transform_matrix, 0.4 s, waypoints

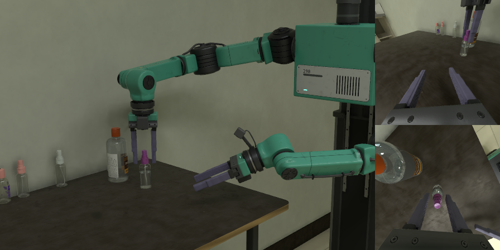R 498 -381 86, 0 0 -100, -74 67 0, 42. L 486 -173 62, 62 -68 -39, -73 -68 0, 60. Camera 1397 722 523, -68 -70 -23, -71 70 -2
right matrix: -0.675 -0.738 0.004 0.498 -0.738 0.675 0.001 -0.381 -0.003 -0.002 -1.000 0.086; gripper: 0.042
left matrix: 0.267 -0.734 0.625 0.486 -0.284 -0.679 -0.677 -0.173 0.921 0.003 -0.389 0.062; gripper: 0.060

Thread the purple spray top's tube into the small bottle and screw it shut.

right matrix: -0.675 -0.738 0.004 0.496 -0.738 0.675 0.001 -0.380 -0.003 -0.002 -1.000 0.126; gripper: 0.080
